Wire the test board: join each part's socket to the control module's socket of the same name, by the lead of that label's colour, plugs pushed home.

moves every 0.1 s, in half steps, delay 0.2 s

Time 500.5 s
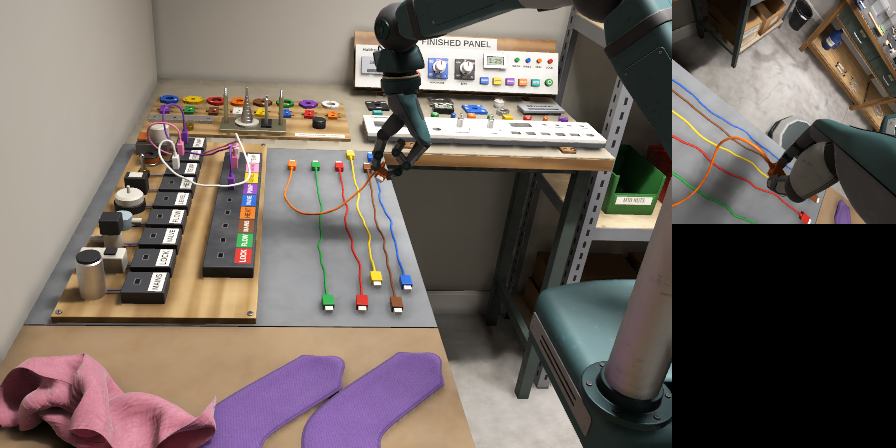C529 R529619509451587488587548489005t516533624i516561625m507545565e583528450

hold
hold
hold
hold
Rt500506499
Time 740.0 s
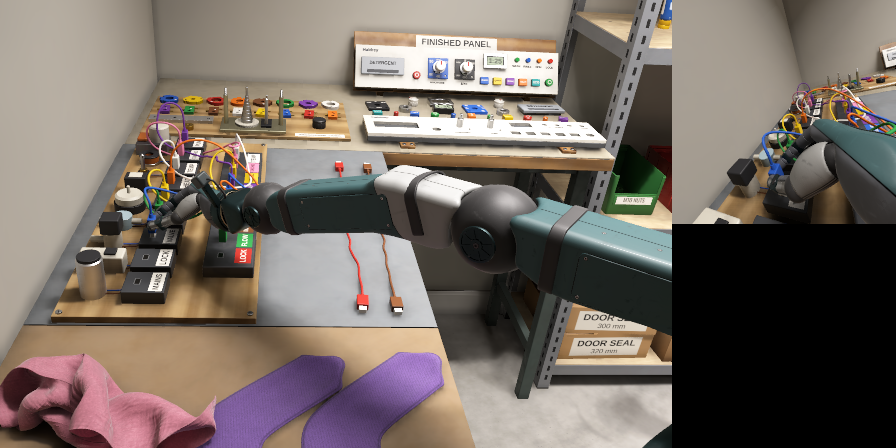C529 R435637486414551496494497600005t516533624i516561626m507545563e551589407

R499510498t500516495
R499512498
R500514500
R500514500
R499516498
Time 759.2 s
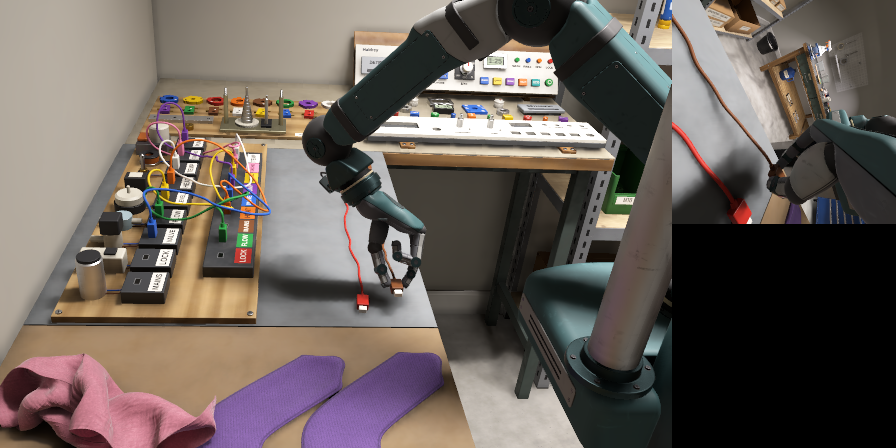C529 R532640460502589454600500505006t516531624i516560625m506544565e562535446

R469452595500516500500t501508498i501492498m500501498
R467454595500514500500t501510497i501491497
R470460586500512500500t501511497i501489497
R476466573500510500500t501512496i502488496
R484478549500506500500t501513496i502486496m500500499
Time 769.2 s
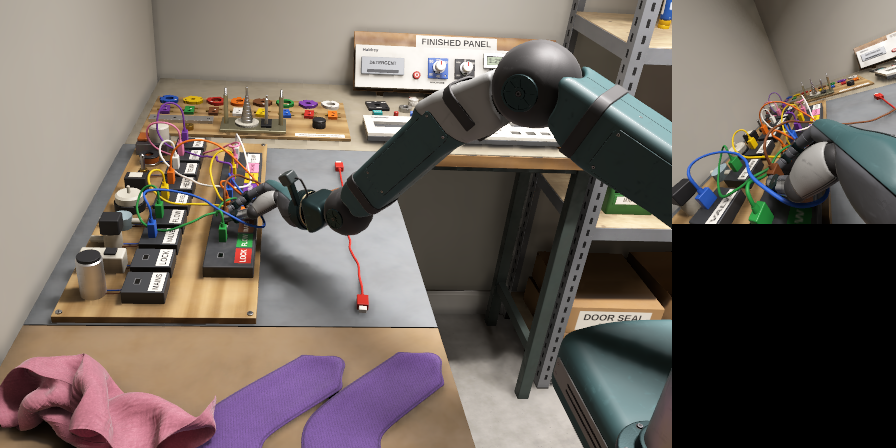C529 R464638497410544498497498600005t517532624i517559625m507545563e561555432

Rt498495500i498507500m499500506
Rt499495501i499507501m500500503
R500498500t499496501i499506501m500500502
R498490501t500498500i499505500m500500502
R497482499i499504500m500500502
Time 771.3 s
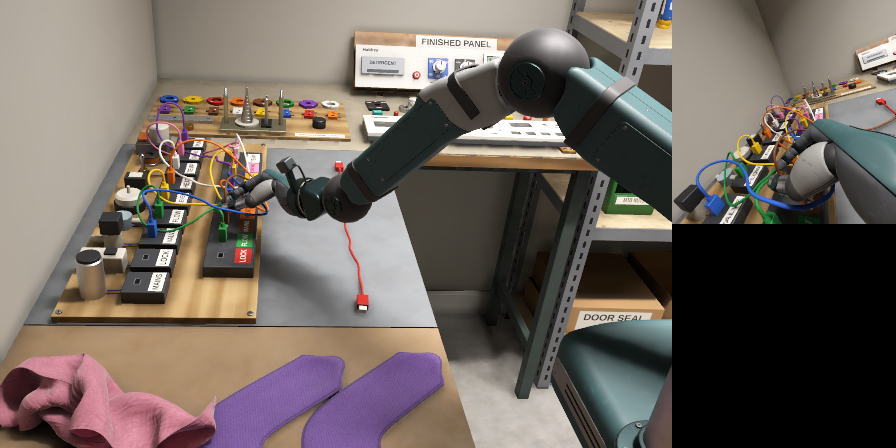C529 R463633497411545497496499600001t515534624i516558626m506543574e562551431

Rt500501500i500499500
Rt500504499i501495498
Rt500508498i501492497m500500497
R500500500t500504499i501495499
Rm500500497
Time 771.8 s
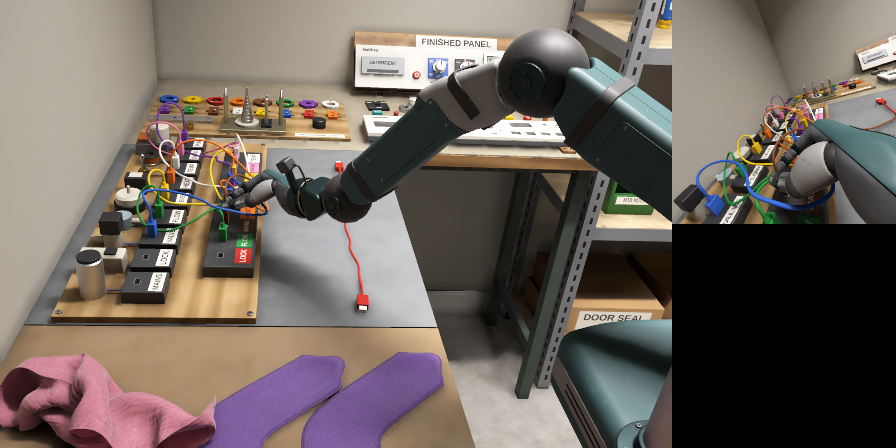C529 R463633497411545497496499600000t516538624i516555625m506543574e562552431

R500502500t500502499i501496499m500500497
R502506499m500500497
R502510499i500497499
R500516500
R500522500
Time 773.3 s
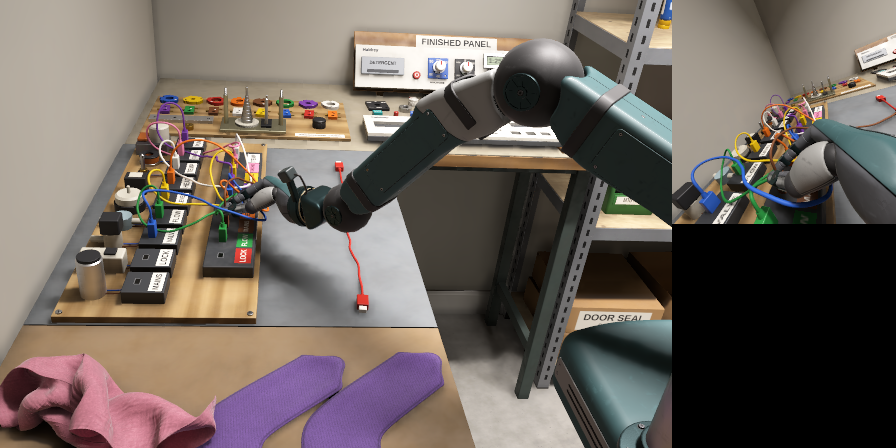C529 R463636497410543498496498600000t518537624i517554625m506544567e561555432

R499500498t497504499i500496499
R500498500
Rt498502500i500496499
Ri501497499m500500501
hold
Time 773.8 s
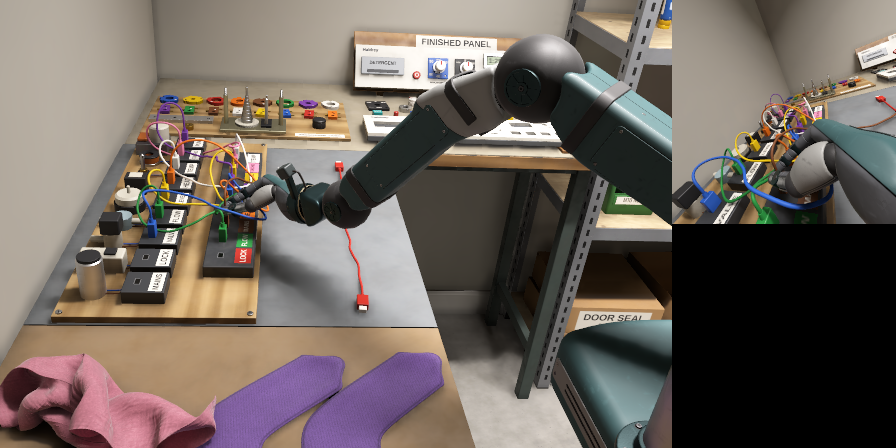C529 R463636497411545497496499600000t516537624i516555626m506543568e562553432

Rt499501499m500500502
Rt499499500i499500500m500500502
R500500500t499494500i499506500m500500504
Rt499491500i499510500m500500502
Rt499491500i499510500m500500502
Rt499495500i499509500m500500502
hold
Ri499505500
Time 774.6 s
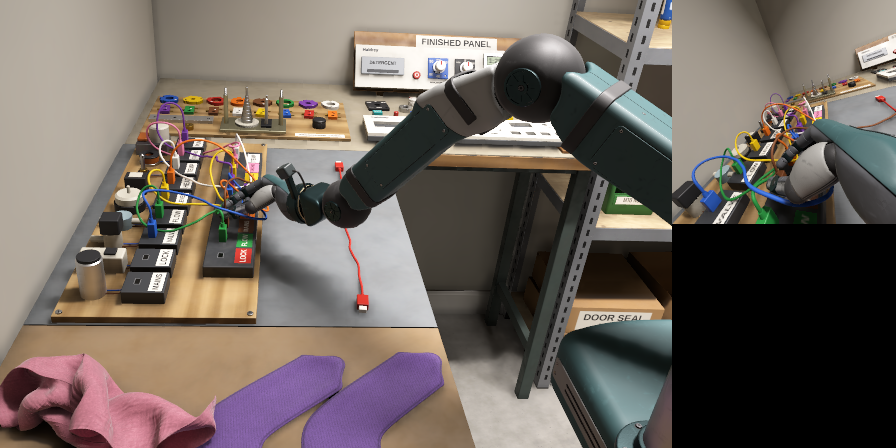C529 R463636497411545497496499600008t516530624i516563625m506543573e562553432

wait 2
Ri499502500
R500498500i499501500
R500496500
hold
Ri500500501
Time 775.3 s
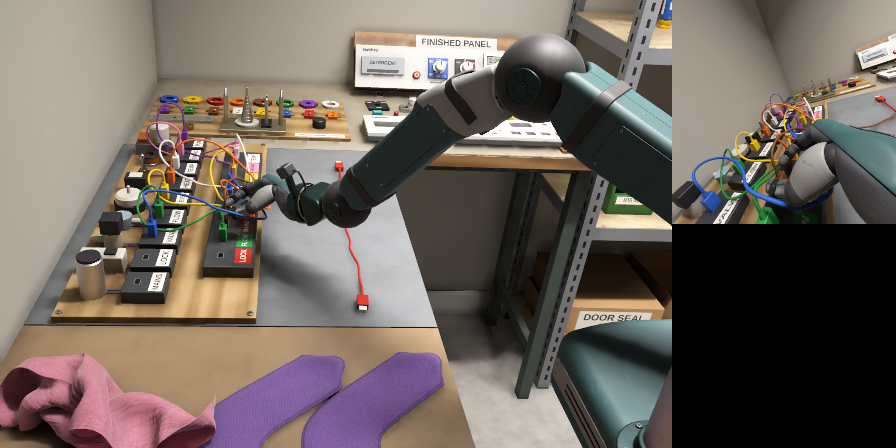C529 R463635497411545497496499600013t515528624i515567625m506543574e562553432

hold
hold
R506494500t500499500i500501500
R513488501
R524480502500502500500
R536472500500504500500
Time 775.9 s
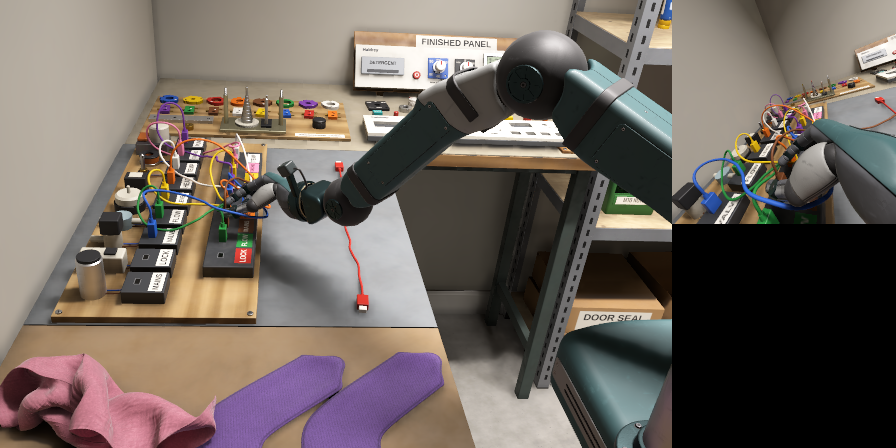C529 R465634497411545498497499600013t515527624i515567626m506543574e563551431

R554448495500504500500i500499500
R567426490500506500500
R576406487501504497500
R581400487507502491500
R578420503519496472500
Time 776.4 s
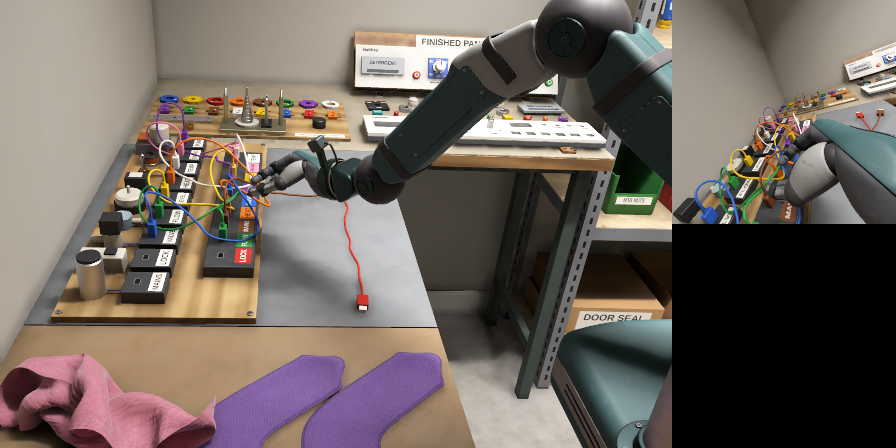C529 R477621496411545501500498600014t515527624i515567626m506543574e570539429

R572450522533488450500
R564478534537480439500
R556494541539476437500
R552500543539472437500
R552502543536470436500
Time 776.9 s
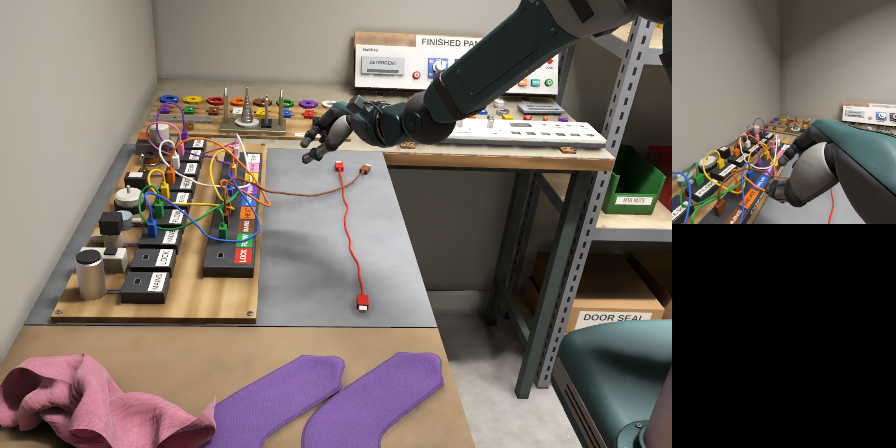C529 R498607501433573509486476596014t515527624i515567626m506543574e586521421

R552502543534468436500
R554502542532464437500
R554506544532462435500
R554506544528460437500
R554508544527458439500
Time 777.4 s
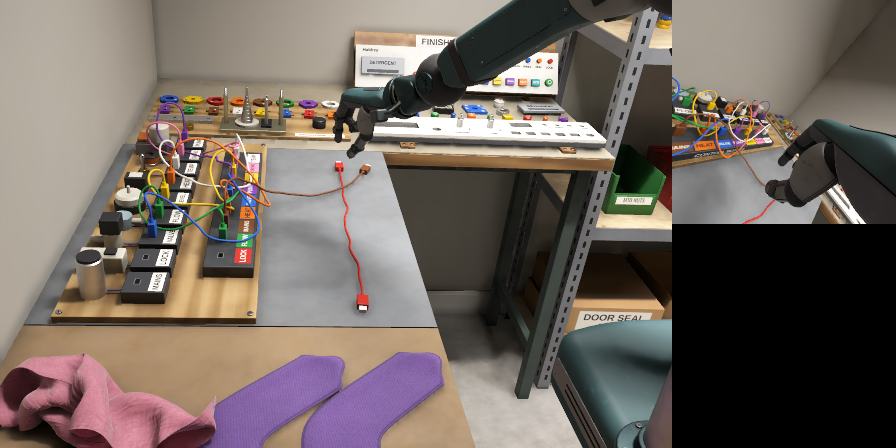C529 R515609514484595525437470572014t515527624i515567626m506543574e591520424

R553508540525456442500
R547508534520462450500
R538506529513470461500
R523502517507482478500
hold
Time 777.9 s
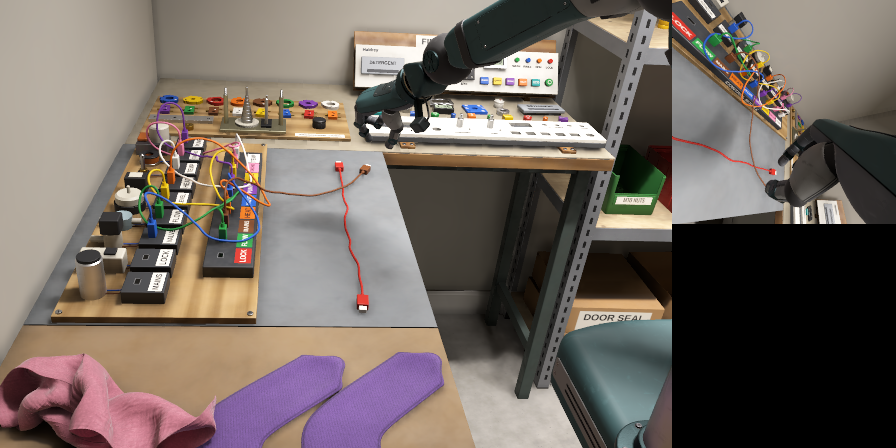C529 R529611524517588545409497540014t515527624i515567626m506543574e592523428

hold
R500500500500500500500
hold
hold
R502500499
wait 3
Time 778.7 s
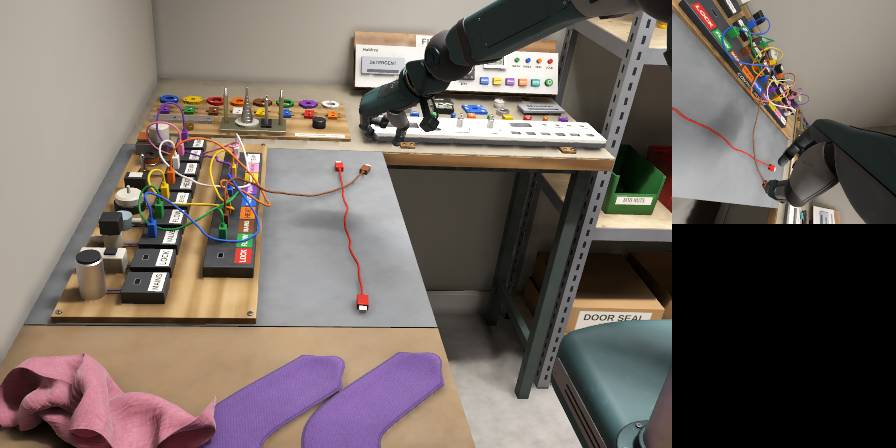C529 R530611525519587546407500537014t515527624i515567626m506543574e592523429

B503500500
B513500500
B527500500
B541500500
B551500500
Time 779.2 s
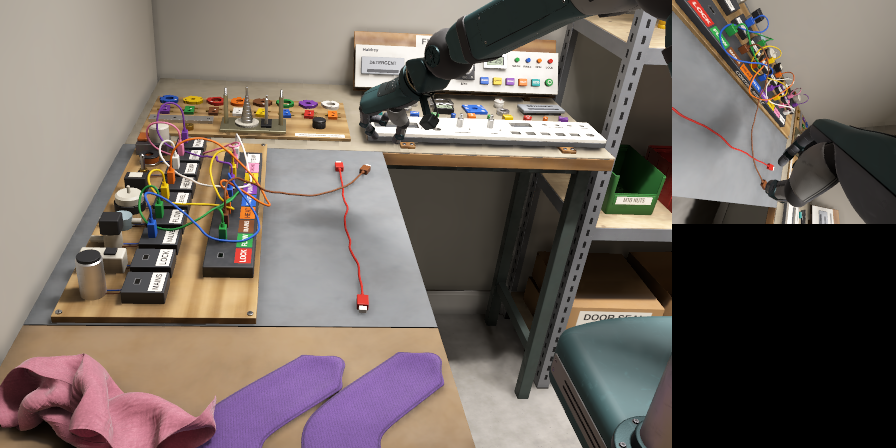C529 R530610530519586547407500538014t515527624i515567626m506543574e592523434

B557500500
B561500500
B560500500
B556500500
B549500500
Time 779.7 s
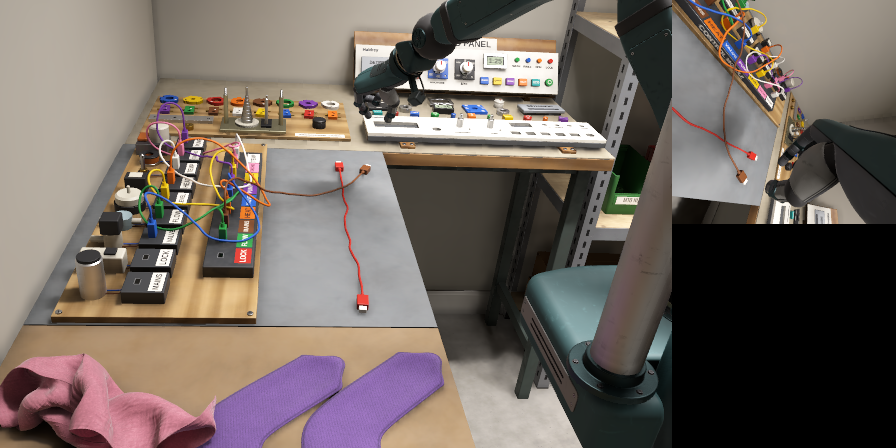C529 R528611561519587546407500538014t515527624i515567626m506543574e590523464

B539500500
B525500500
B511500500
hold
hold
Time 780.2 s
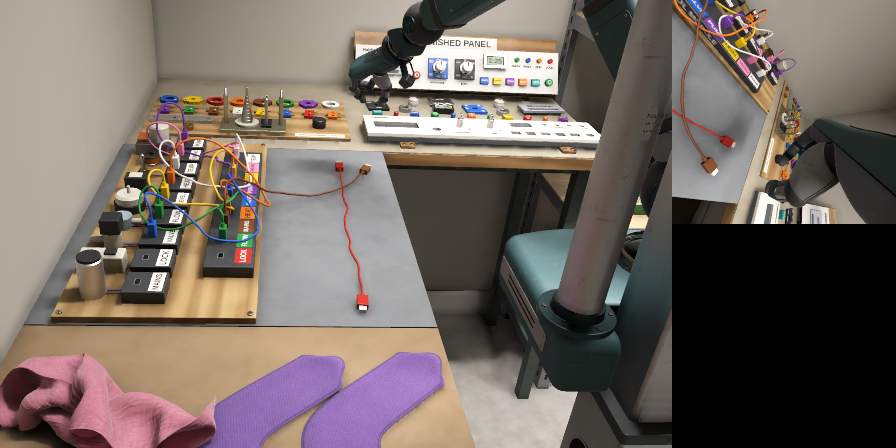C529 R526611579519587546407500538014t515527624i515567626m506543574e589523482

hold
hold
R500500500
hold
hold
R500550500
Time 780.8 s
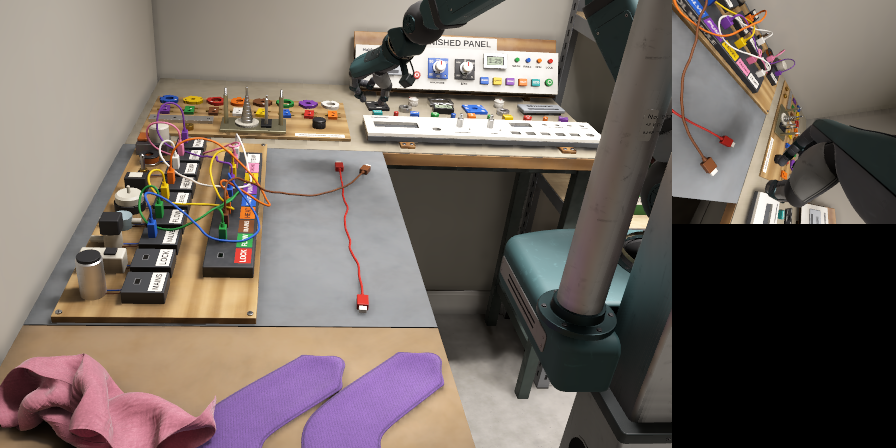C529 R526611579519587546407500538014t515527624i515567626m506543574e589523482

R499600498
R497624499
R499612498
R500570496
hold
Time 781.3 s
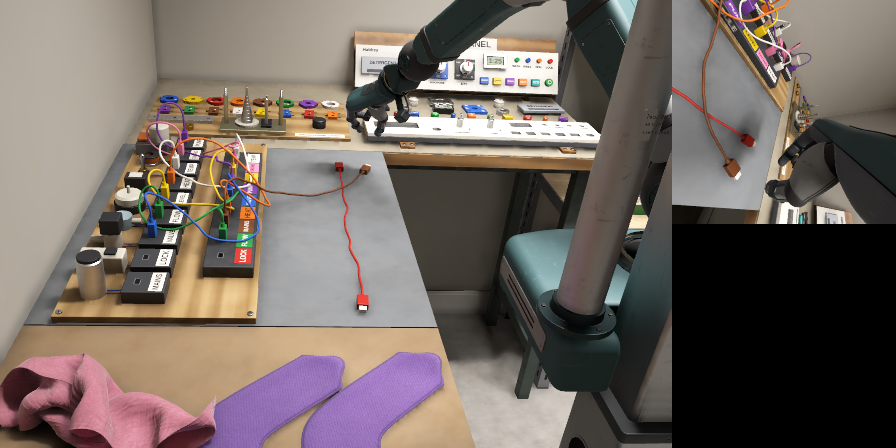C529 R526634578519587546407500538014t515527624i515567626m506543574e583532489

R499500498
R500498500
R500502500
R499510498
R498520494
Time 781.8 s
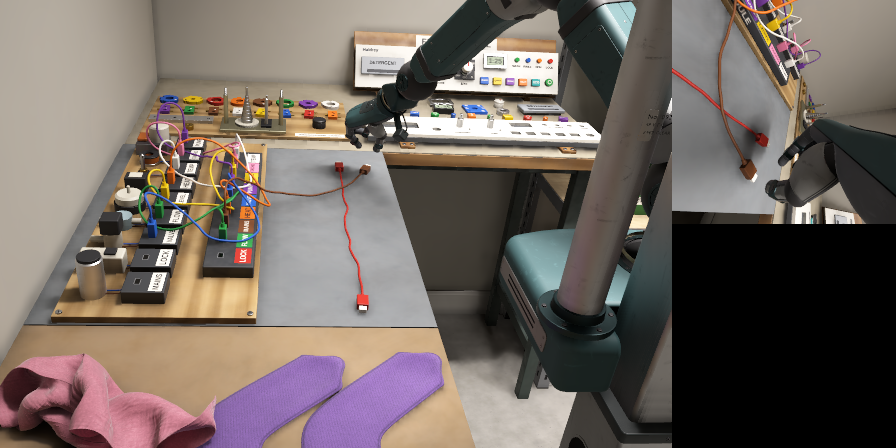C529 R526637578519587546407500537014t515527624i515567626m506543574e583533490

R497532492500498500500
R497540492502498499500
R498534494
R499526496
R499520498500500500500
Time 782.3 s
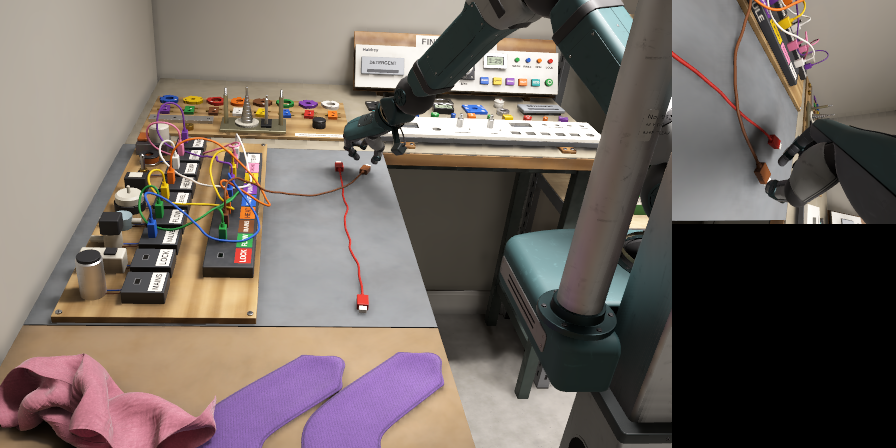C529 R526645577518586547407500536014t515527624i515567626m506543574e581537492

R500516500
R500512500
R500508500
R500504500
hold
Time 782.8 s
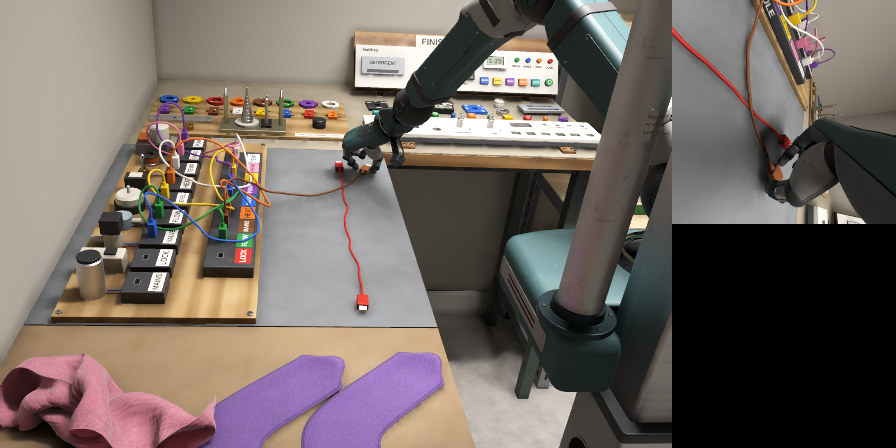C529 R525649576518586547407500536014t515527624i515567626m506543574e579539494

hold
Rt500505500i500494500
hold
Rt500505500i501493500
Rt500504500i501493499
Rt500499500i501496499
Rt501505499i501493498m500500499
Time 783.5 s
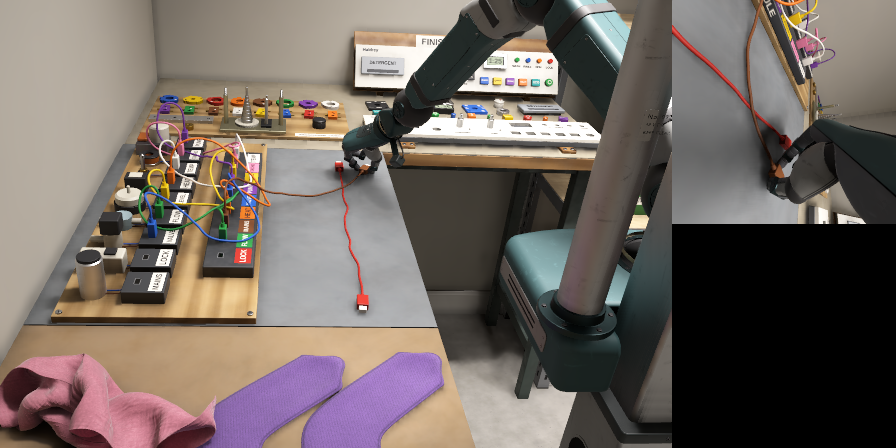C529 R525649576518586547407500536007t515531624i515562626m506543574e579539494

Rt501511496i502489496m500500497
Rt501509497i501492497
Rt501506498i501494498m500500497
Rm500500497
Rm500500497
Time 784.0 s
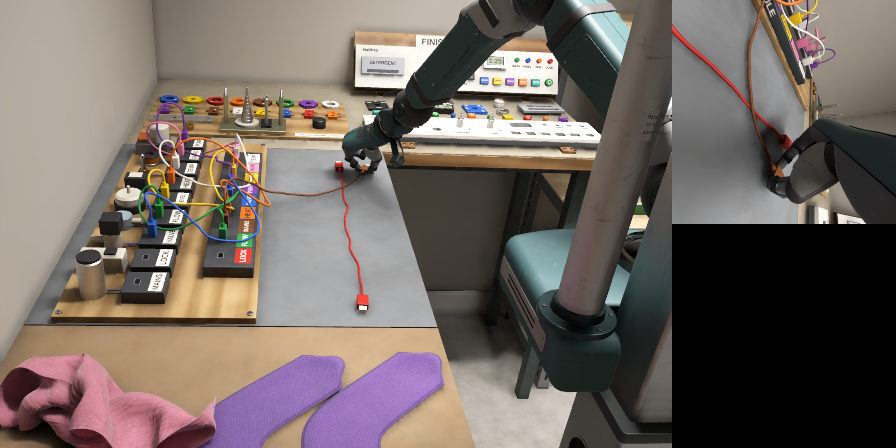C529 R525649576518586547407500536005t515532624i516560625m506544572e579539494

Rm500500497
hold
R500498500m500500497
R500494500
R500484500
R502472499m500501498
R495460498500498500500
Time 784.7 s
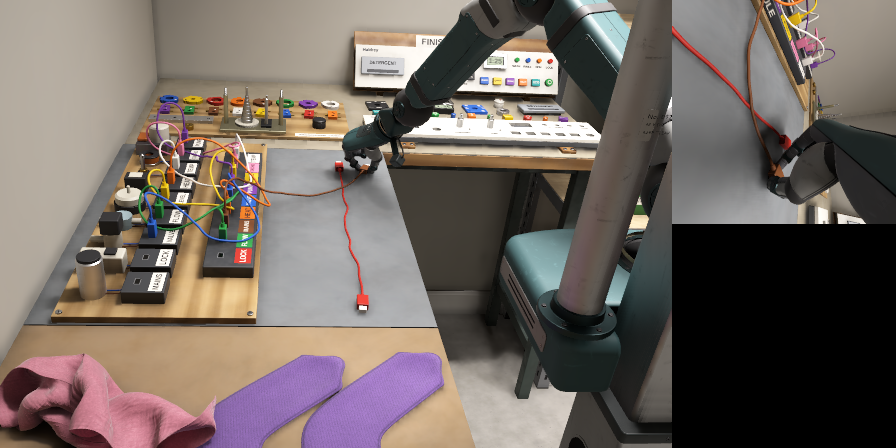C529 R525648576518586547407500536006t515531624i516560625m507544566e580538493

R482446496
R462440490500494500500
R443440483500490500500
R429444479500488500500
R424446479500488500500
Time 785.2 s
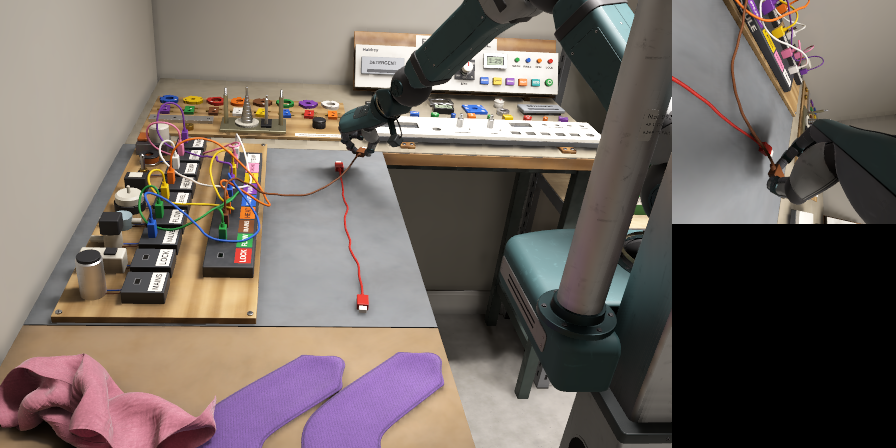C529 R520636575517586548406500533006t515531624i516560625m507545564e580532488

R431452481500490500500
R443460483500492500500
R459474487500494500500
hold
R495498498
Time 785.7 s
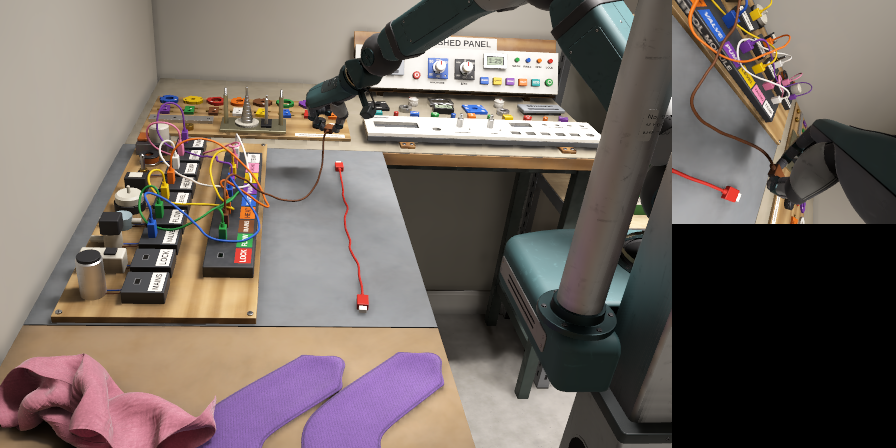C529 R502623570512586549403500524006t515531624i516560625m507545564e576532484

hold
hold
B497500500
B487500500
B474500500
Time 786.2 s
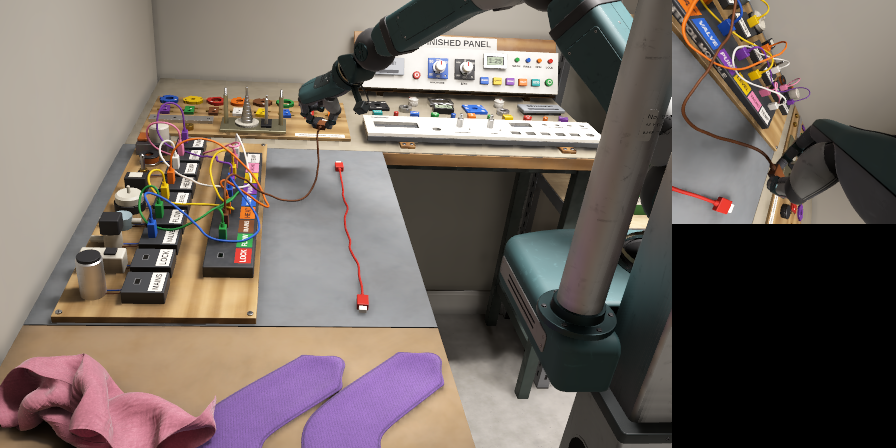C529 R501622570512586549403500523006t515531624i516560625m507545564e576532484

B461500500
B450500500
B442500500
B438500500
B437500501
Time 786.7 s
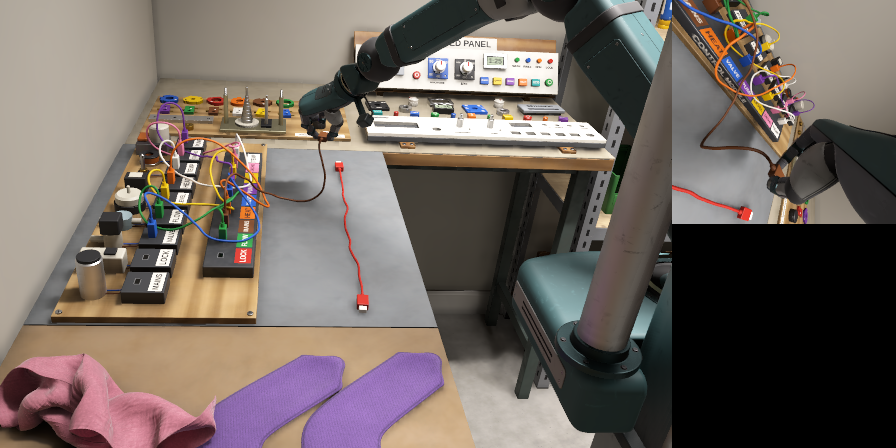C529 R502622551512586549403500523006t515531624i516560625m507545564e577532468

B441500501
B447500500
B456500500
B468500500
B481500500
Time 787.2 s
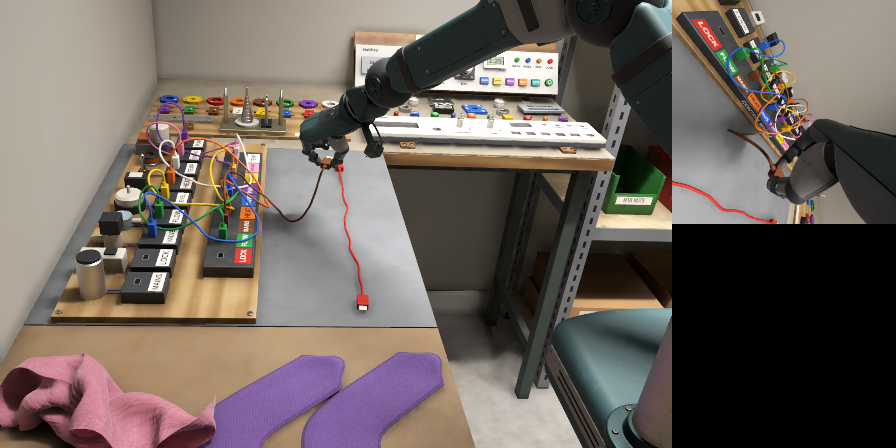C529 R504622517512586549403500523006t515531624i516560625m507545564e579532432

hold
hold
hold
hold
hold
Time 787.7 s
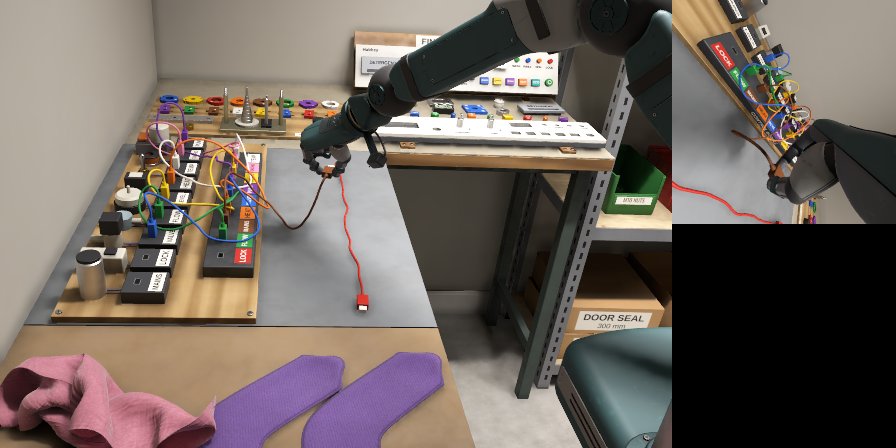C529 R504622513512586549403500523006t515531624i516560625m507545564e580532427

hold
hold
R527486522500506500500
R552474543500510500500
R564468551500512500500
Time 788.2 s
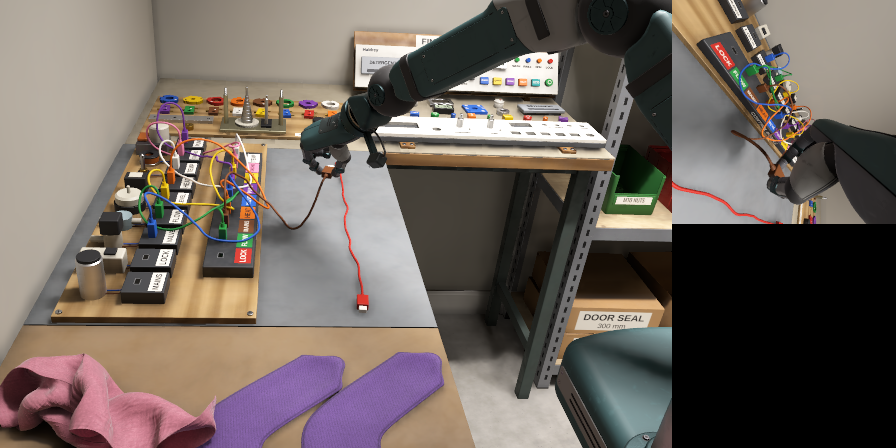C529 R505622513512586549403500524006t515531624i516560625m507545564e579532427

R564468551500514500500
R564468551500514500500
R560470548500512500500
R540480532500508500500
hold
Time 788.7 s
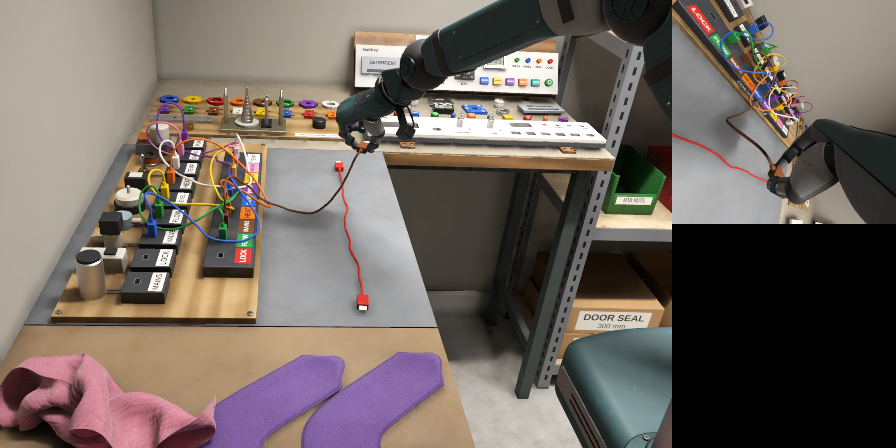C529 R523613528518586547407500536006t515531624i516560625m507545564e588529430

hold
hold
hold
hold
B497500500
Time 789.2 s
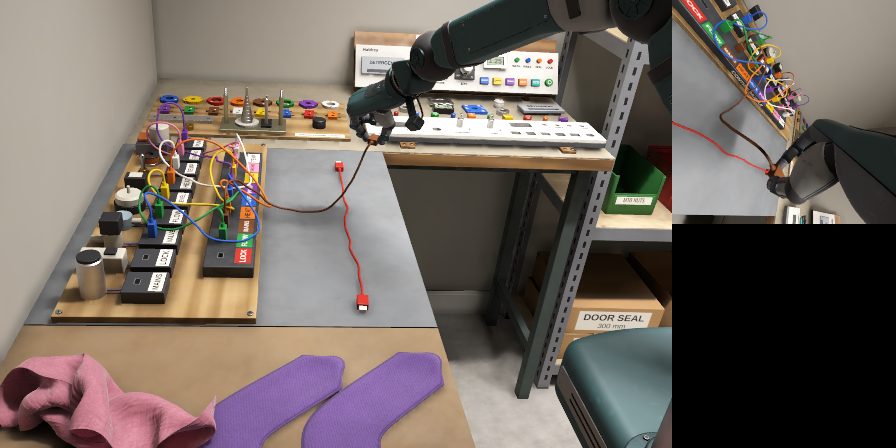C529 R525612529519586547407500537006t515531624i516560625m507545564e588529430

B487500500
Rt501507499i500495499 B474500500
B461500500
B450500500
B442500499
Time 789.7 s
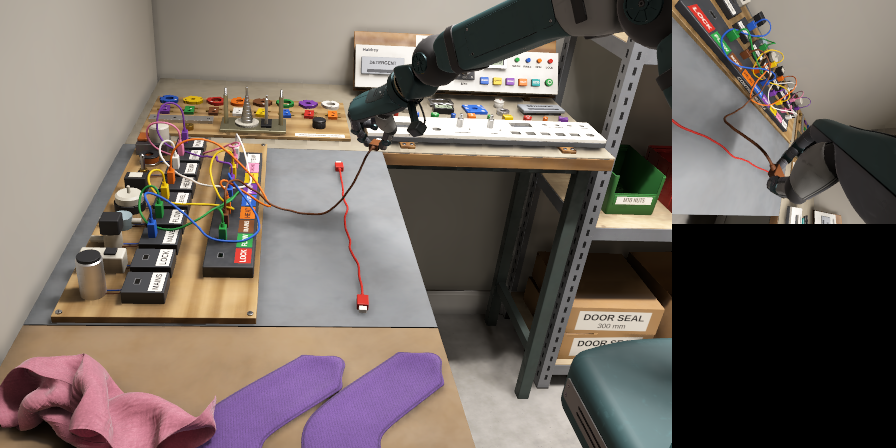C529 R525613522519587546407500537006t515532624i515561626m507545564e589529425

Rt501506498i501493498 B438500499
B437500499
B440500500
R501500502 B446500500
B455500500
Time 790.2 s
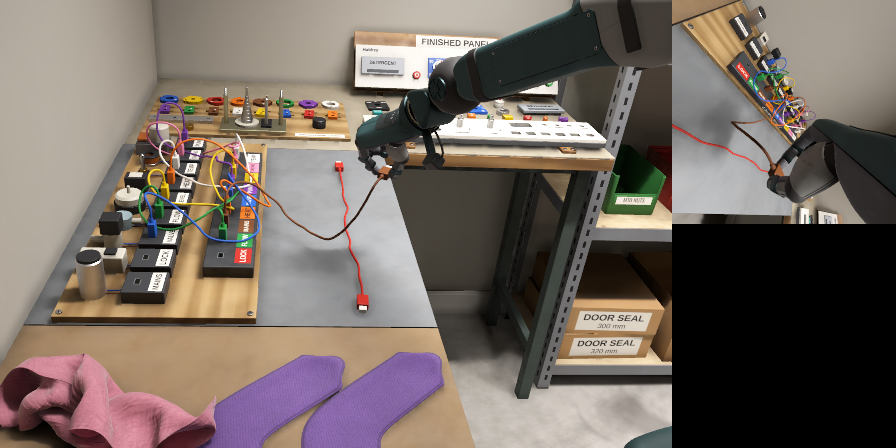C529 R528612490519586547407500537006t516532624i515561626m507545564e591529395

B466500499
B480500499
B492500502
B500500510
B501500524
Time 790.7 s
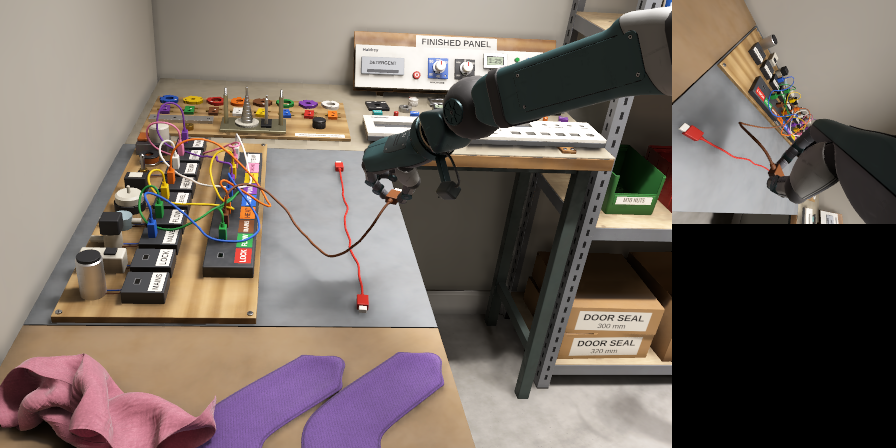C529 R529612471519586547407500538006t516532624i515561626m507545564e592529373

R497498497 B500500540
B500500553
R499498498 B500500563
R500502500 B500500569
R499500498 B500500572
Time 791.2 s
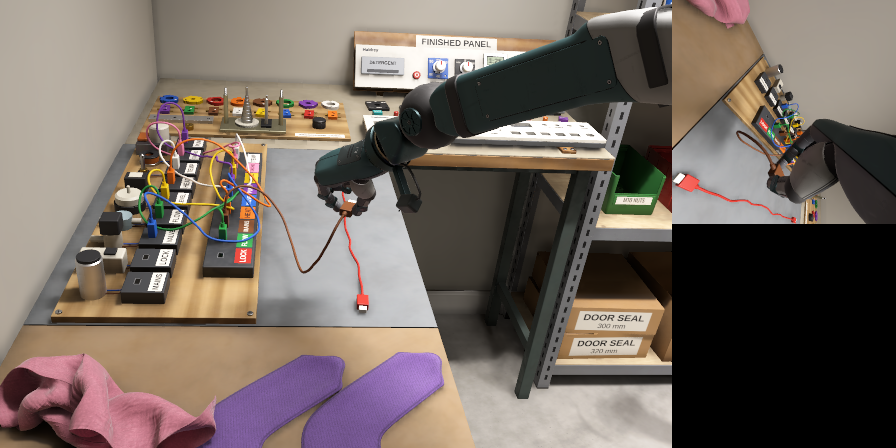C529 R504612454511587549403500522006t516532624i515561626m507545564e582529367

B500500571
B500500568
B500500561
B500500551
R501500502 B500500538
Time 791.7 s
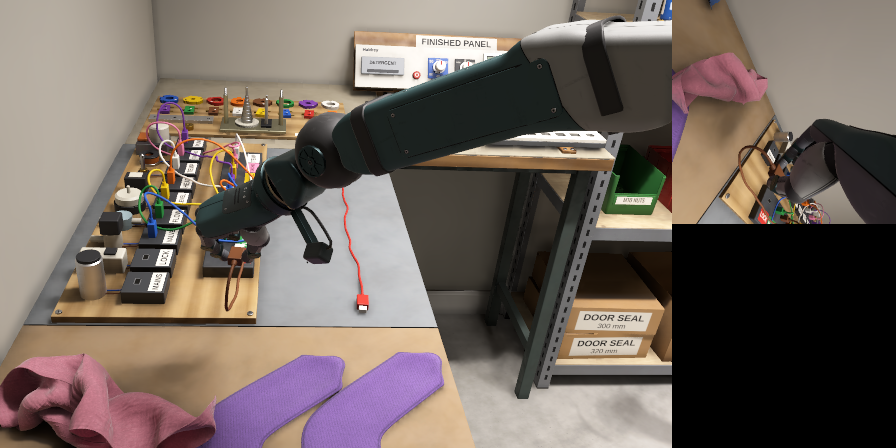C529 R471612418498587550400500497006t516532624i515561626m507545564e569529353

B500500524
R501500502
R503500501
hold
hold
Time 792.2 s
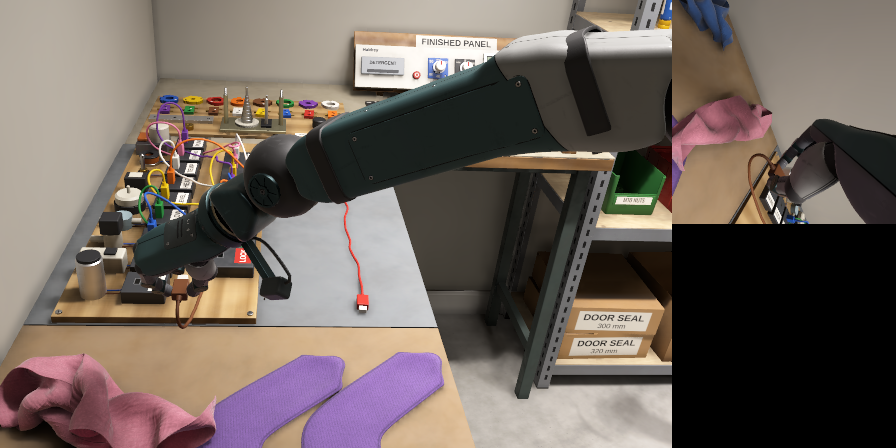C529 R463612405495586550401500489006t516532624i515561626m507545564e565529348

hold
R511500517495510504500
R521502539491520510500
R534502562485530516500
R542504578482540520500
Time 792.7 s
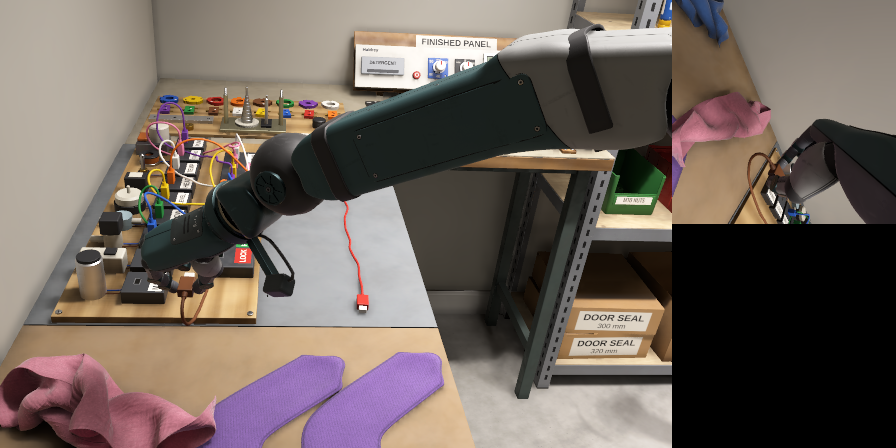C529 R464612408495587548400498494006t516532624i515561626m507545564e566529349

R547502587479544523500
R550504588479544525500
R550504590481542524500
R550504588481542524500t499507498i501492498
R552506590480542527500t499506498i501493498
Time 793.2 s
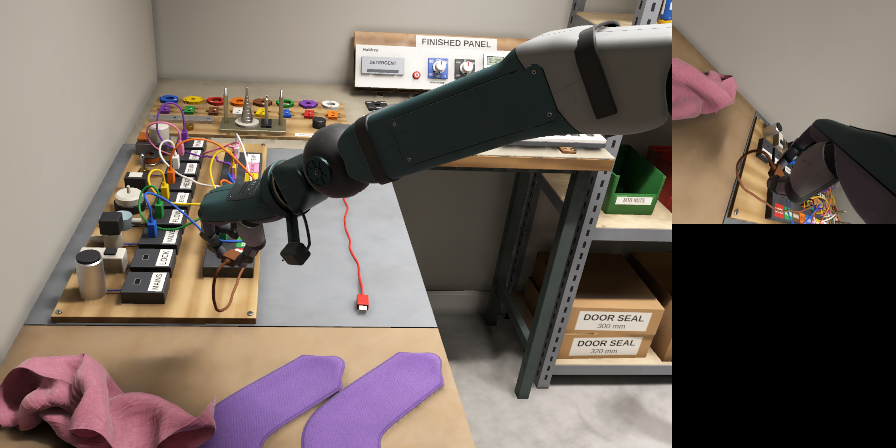C529 R477614431492594532409479537006t516532624i515561626m507545564e571529358

R555506591482542528500
R553504591483540530500t501507498i501492498
R552504590483540530500i501493498
R545506582482540532500
R530504570483536534500
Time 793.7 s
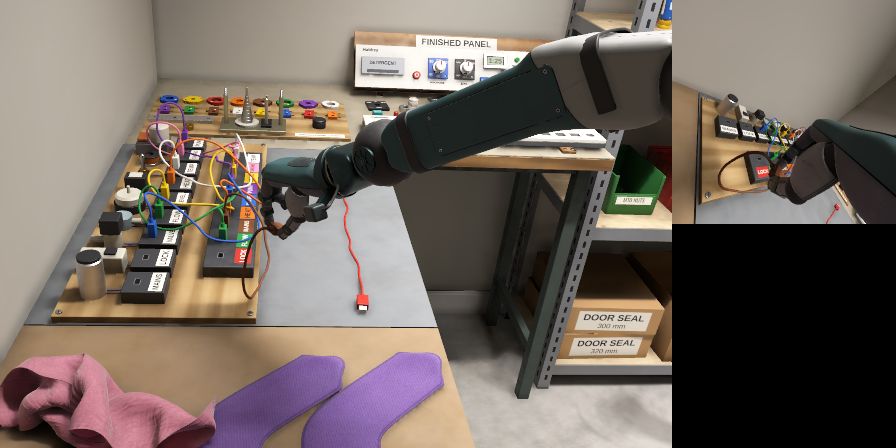C529 R490615454477595521438469572006t515532624i515560626m507545564e576533368

R505500549482532537500
R483498530480528539500
R463496509479524542500t501508498i501491497m500500499
R448494498478522544500t502510497i502490497
R442494492476520545500t502512497i502489497
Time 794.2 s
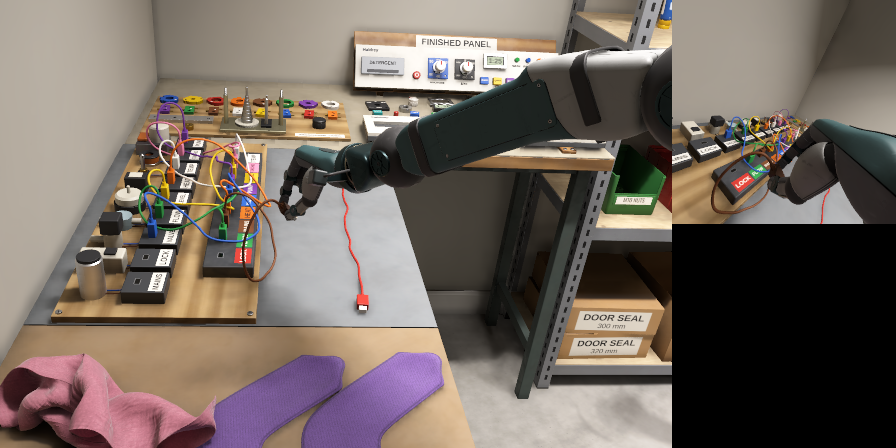C529 R488615465450585514473469591006t515532624i515560626m507545564e575539373

R438498489476518545500t502513496i502488496
R431506485475516543500t502514496i502486495
R420518478475512543500
R415534472477506536500m500500499
R415546465481502528500
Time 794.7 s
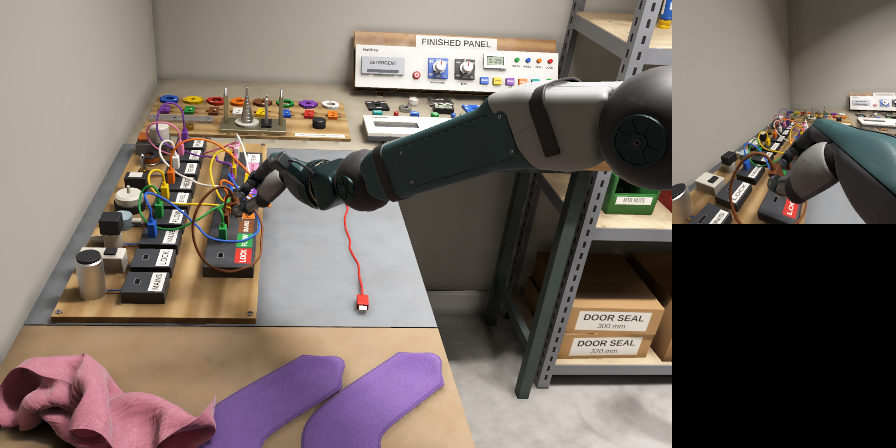C529 R471614462424564508496483599005t515532624i516560626m507545563e569545374

R429544469487500522500
R446536475491500516500
R471520485t502512496i502489496
R492506495499500503500t501507498i501493498
Rt501506498i501494498m500500501
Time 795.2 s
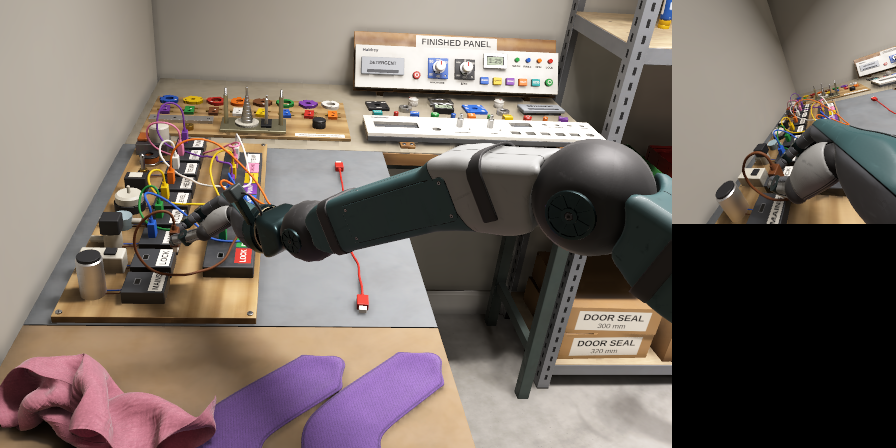C529 R451624454412547501500497600005t515532624i516560626m507545562e559561373

hold
R497502499
R491514499500498500500t501506499m500500501
R480528499
R470540498500496500500
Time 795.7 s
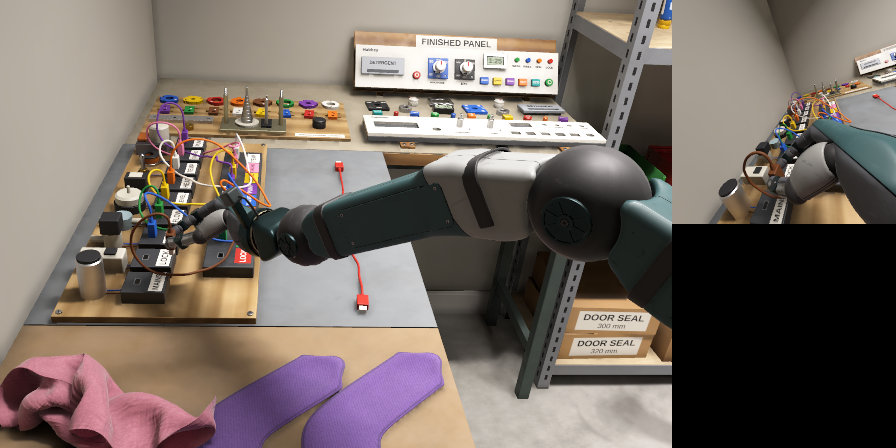C529 R451624454412547501500497600006t515532624i516560626m507545563e558562373

R463546499
R465536498500496500500
R470522500
R475510501500498500500
R478506499
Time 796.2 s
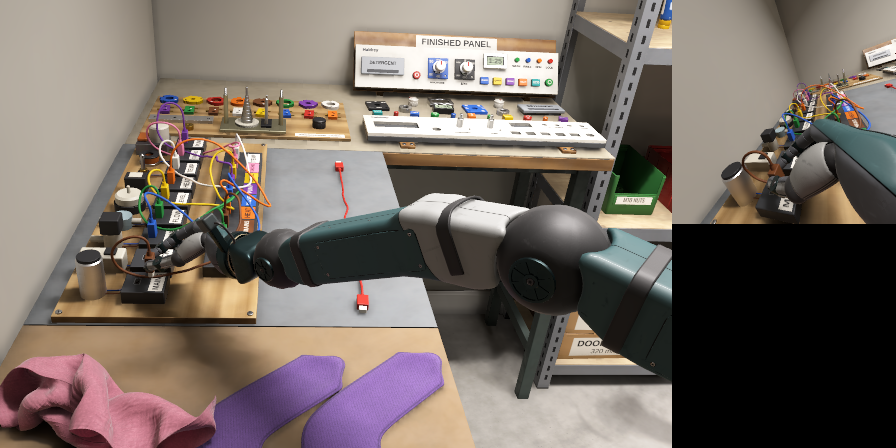C529 R441635453412547498497497600006t515532624i516560625m507545564e554580374

R485502499
R489500500501500502500
hold
R497500499
R500500500500500500500
